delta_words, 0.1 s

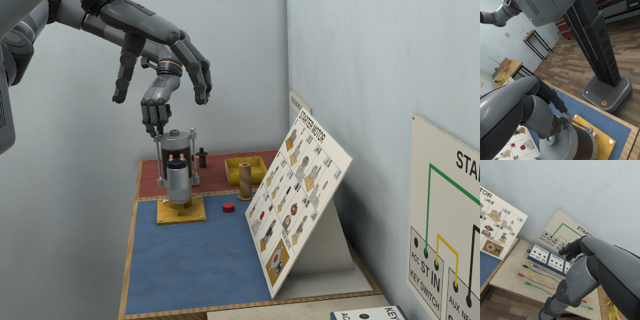R -119 176 871, 0 100 0, 100 0 -6, 96, tips 17 -13 122, 29 106 123, 6 107 125, -18 107 121. L -223 399 1512, 2 100 -1, 35 0 94, 0, tips 17 -35 123, 24 -57 124, 6 -44 67, -13 -40 60. Base. Camera 1461, -1 31 95, 100 5 0

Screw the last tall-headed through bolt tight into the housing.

R right 0 L right 1 near 2 tipaway 1 cw 13t504469486i497530483m500500497r500499498 B500500500
